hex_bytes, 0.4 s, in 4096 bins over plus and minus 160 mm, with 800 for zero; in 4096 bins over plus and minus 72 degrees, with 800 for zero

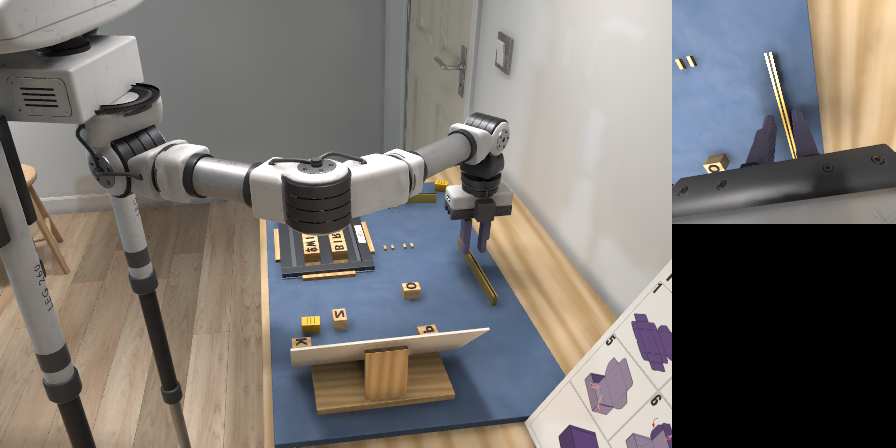R 243 617 970, 0 100 0, 99 0 13, 21. Base. Camera 677, -1 50 86, 100 3 0

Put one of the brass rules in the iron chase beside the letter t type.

80180187C8028027F2CF3800800800
